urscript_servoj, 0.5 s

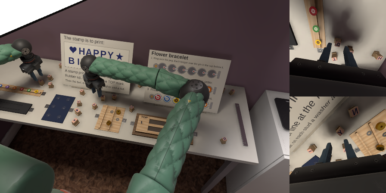R joints 92 18 -94 102 91 -86 107, 694 123 872, -1 0 -100, -39 -92 1, 36. L joints 91 72 -94 105 -91 87 -64, 724 505 867, 0 0 -100, 99 -12 0, 36. Torso joints 557. Camera 58 -281 1724, 62 13 -78, 24 -97 3
servoj([1.5995, 0.3091, -1.6412, 1.7761, 1.5861, -1.5057, 1.8676]) # right
rq_move(172) # right
servoj([1.5912, 1.2483, -1.6382, 1.8297, -1.5854, 1.5168, -1.1104]) # left
rq_move(172) # left
set_torso([0.557])

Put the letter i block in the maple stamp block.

servoj([1.5880, 0.1148, -1.6293, 1.5657, 1.5864, -1.5128, 1.6773]) # right
servoj([1.5929, 1.2475, -1.6376, 1.8336, -1.5864, 1.5191, -1.1068]) # left
